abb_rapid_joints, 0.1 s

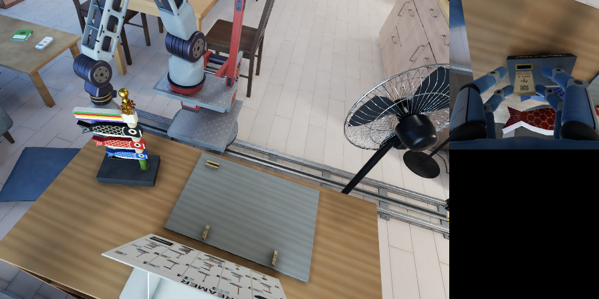R joints 13 19 123 7 33 -123, 757 -90 134, 10 4 -99, -24 97 2, 56, tips 18 -36 147, 18 36 147, -18 26 146, -18 -26 145. Torso joints 331. Base. Camera 1245 403 854, -62 -12 -78, -30 95 9
MoveAbsJ [13.3,19.3,123.4,6.8,32.7,-123.0], vmax, fine, tool0;
g_MoveTo 55.6;
Set_thumb [18.4,-36.0,146.7];
Set_index [18.4,35.6,146.5];
Set_middle [-18.4,26.1,145.6];
Set_ring [-18.4,-26.0,145.5];
Set_torso [331.2];
Set_base [0.0,0.0,0.0];

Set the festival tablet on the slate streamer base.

MoveAbsJ [13.3,19.3,123.4,6.9,32.7,-123.5], vmax, fine, tool0;
g_MoveTo 55.8;
Set_thumb [18.4,-36.1,146.7];
Set_middle [-18.4,19.9,144.0];
Set_ring [-18.4,-19.7,143.8];
Set_base [0.0,0.2,0.0];
